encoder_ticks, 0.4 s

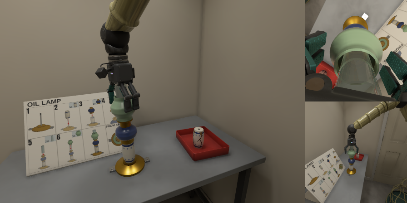R joints 137 -7 16 82 -7 -54 95, 841 -4 259, 1 0 -100, 96 27 1, 107. Torso joints 558. Base. Camera 352 82 422, 88 -36 -30, -39 -92 -5
3603,1966,2229,2977,1968,1428,3126,107,558,0,0,2048

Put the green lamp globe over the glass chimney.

3615,1967,2230,2973,1971,1413,3124,107,558,0,0,2048
